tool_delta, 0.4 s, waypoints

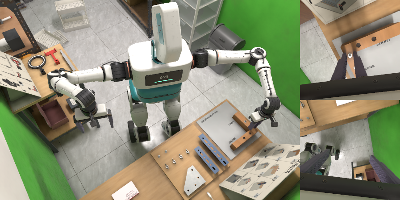R -245 1016 489, 0 100 0, -98 0 -21, 128. L 618 1242 606, 0 100 0, -93 0 -35, 20. Base. Camera 1312, 1 84 54, 100 -1 0

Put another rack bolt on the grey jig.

R500500500 L500500495500500501500
